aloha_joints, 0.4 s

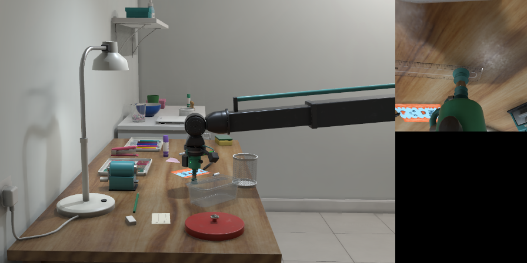R joints -47 85 278 237 1 -84 39, 719 732 15, 0 1 -100, -15 99 1, 0. Torso joints 553. Camera -283 1708 451, 70 -69 -19, -70 -71 1
[-0.828, 1.476, 0.278, 0.237, 0.010, -1.469, 0.678, 0.00, 0.553]

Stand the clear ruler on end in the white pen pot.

[-0.795, 1.534, 0.257, 0.216, 0.198, -1.357, 0.561, 0.00, 0.553]
